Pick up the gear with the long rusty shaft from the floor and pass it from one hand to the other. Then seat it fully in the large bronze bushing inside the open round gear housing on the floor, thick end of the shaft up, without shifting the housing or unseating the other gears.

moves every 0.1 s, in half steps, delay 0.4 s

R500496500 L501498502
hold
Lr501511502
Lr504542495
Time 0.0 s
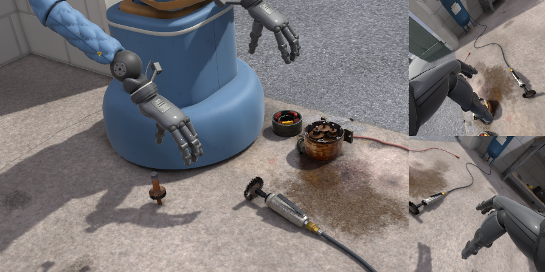C533 R466663494500600500579500439096t517487622i529606624m506607625r482607621e392568537 L529640561500600500421500561096t517513622i529394623m506393625r482393621e522605653

Lr505564468
Lr504553450
Lr501526455
hold
Lr500501493
Lr500500495
hold
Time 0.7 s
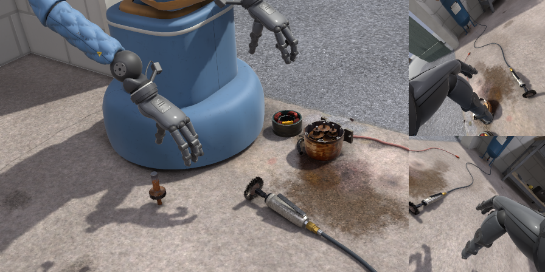C533 R466663494500600500579500439096t517487622i529606624m506607625r482607621e392568537 L529640561500600500421500561096t517513622i529394623m506393625r487455594e522605653

Rr501490501 Lr500499497
Rr504458495
Rr505436468
Rr504447448
Rr501474453
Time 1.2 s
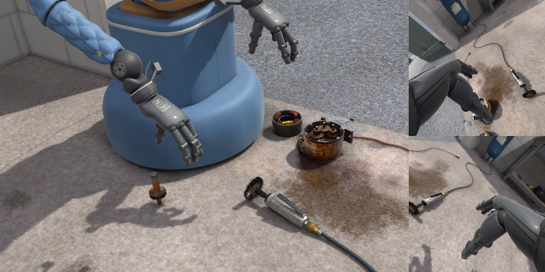C533 R466663494500600500579500439096t517487622i529606624m506607625r482607621e392568537 L529640561500600500421500561096t517513622i529394623m506393625r487460568e522605653

Rr500496474
Rr500500492
Rr500500497
R495502504501504497500t500506502i499494501m500494500 L508508504500494500500t500494502i499506501m500506500e510502499
R489512506504512492500t500511502i499489501m500488500 L519528508500486500500t500489502i499511501m500512500e527502500
